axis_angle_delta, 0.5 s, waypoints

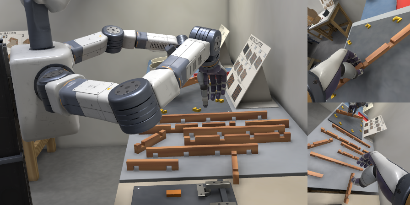R 502 -261 224, 0 0 -100, 57 82 0, 50, tips 15 14 125, 21 79 126, 4 79 125, -12 80 122, -27 82 109. L 676 462 77, 10 -9 -99, 32 -94 12, 10, tips 17 -37 125, 22 -63 125, 4 -61 123, -12 -70 122, -28 -72 109. Base. Camera -3 -1363 598, 28 91 -30, 95 -31 -6

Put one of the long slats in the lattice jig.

right position: -0.1 0.0 0.0; rotation: -0.39 -0.24 -0.89 0.1; gripper: 5.0; thumb: 0.0 0.0 0.0; index: 0.0 0.0 0.0; middle: 0.0 0.0 0.0; ring: 0.0 0.1 0.0; little: 0.0 0.0 0.0
left position: 0.0 -0.1 -0.6; rotation: 0.34 -0.91 -0.22 0.3; gripper: 0.0; thumb: 0.0 -2.3 -0.9; index: -0.1 1.2 -0.4; middle: 0.1 1.0 -0.5; ring: 0.0 -0.1 0.0; little: 0.0 0.0 0.0
base: 0.0 0.0 0.0
